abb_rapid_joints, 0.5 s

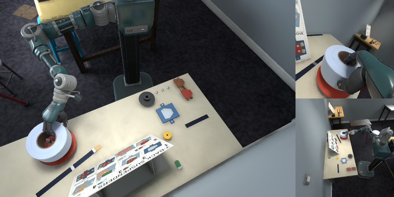R joints 76 76 -81 105 32 -68 95, 596 -438 136, 36 -5 -93, 61 -74 28, 45, tips 15 20 124, 23 81 126, 6 80 126, -10 43 56, -22 42 51. Torso joints 629. Base. Camera 969 -130 954, -48 14 -87, 21 98 4
MoveAbsJ [76.3,76.4,-81.2,105.1,32.0,-67.6,94.8], vmax, fine, tool0;
g_MoveTo 45.4;
Set_thumb [15.1,20.2,124.1];
Set_index [23.0,81.1,125.5];
Set_middle [6.4,80.1,125.7];
Set_ring [-10.4,42.9,56.1];
Set_little [-22.1,42.1,50.6];
Set_torso [629.1];
Set_base [0.0,0.0,0.0];

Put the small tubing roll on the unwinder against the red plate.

MoveAbsJ [72.6,76.1,-82.4,104.9,26.1,-65.3,99.4], vmax, fine, tool0;
g_MoveTo 30.9;
Set_thumb [17.7,59.2,109.2];
Set_index [22.4,60.3,121.5];
Set_middle [5.6,60.4,118.7];
Set_ring [-10.7,43.2,56.1];
Set_little [-21.7,42.1,50.5];
Set_base [-0.1,0.0,0.0];
